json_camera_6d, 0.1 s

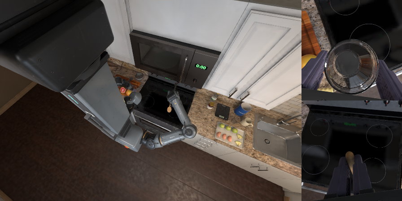R 216 -77 1240, 9 -13 99, 99 8 -8, 11. L -213 -154 1502, 44 19 88, 56 71 -43, 80. Base. Camera 1525, -3 -50 -86
{"right": {"position": [0.216, -0.077, 1.240], "rotation": [0.070, -0.988, -0.141, 0.994, 0.081, -0.078], "gripper": 0.011}, "left": {"position": [-0.213, -0.154, 1.502], "rotation": [0.705, -0.680, -0.204, 0.559, 0.708, -0.431], "gripper": 0.080}, "base": [0.000, 0.000, 0.000]}

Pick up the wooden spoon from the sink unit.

{"right": {"position": [0.216, -0.077, 1.240], "rotation": [0.070, -0.988, -0.141, 0.994, 0.081, -0.078], "gripper": 0.000}, "left": {"position": [-0.213, -0.154, 1.501], "rotation": [0.704, -0.680, -0.205, 0.559, 0.709, -0.431], "gripper": 0.066}, "base": [0.004, 0.060, -0.001]}
